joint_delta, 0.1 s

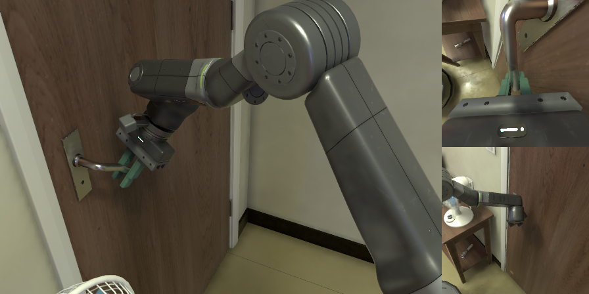R joints 67 55 55 38 58 62, 386 -614 936, 58 -4 -81, 44 -82 36, 16. Torso joints 461. Camera 434 118 1544, -27 -75 -60, -94 34 -1

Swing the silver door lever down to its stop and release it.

R490498506474487520484
